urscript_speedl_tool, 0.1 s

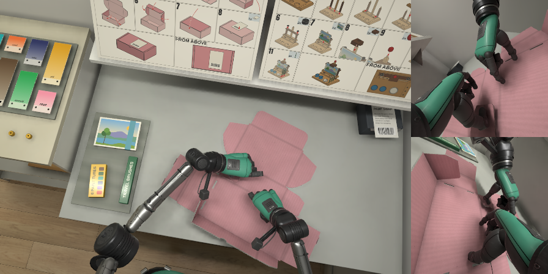R 172 1201 133, 0 100 1, -50 -1 87, 48, tips 13 2 124, 15 87 126, 6 44 72, -9 40 64, -21 39 58. L 137 1192 238, 33 94 3, -94 33 8, 31, tips 16 -15 107, 16 -78 107, 6 -44 75, -10 -40 66, -22 -39 60. Base. Camera 2018, 0 95 30, 100 0 0

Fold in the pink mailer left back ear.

speedl(in_tool([0.000, 0.000, 0.000, 0.00, 0.00, 0.00]), a=5) # right
rq_move(128) # right
set_thumb([0.000, 0.000, 0.000]) # right
set_index([0.000, 0.000, 0.000]) # right
set_middle([0.000, 0.000, 0.000]) # right
set_ring([0.000, 0.000, 0.000]) # right
set_little([0.000, 0.000, 0.000]) # right
speedl(in_tool([-0.013, 0.006, -0.218, -0.09, 0.07, 0.07]), a=5) # left
rq_move(177) # left
set_thumb([0.000, 0.000, 0.000]) # left
set_index([0.000, 0.000, 0.000]) # left
set_middle([0.000, 0.000, 0.000]) # left
set_ring([0.000, 0.000, 0.000]) # left
set_little([0.000, 0.000, 0.000]) # left
set_base([0.000, 0.000, 0.00])
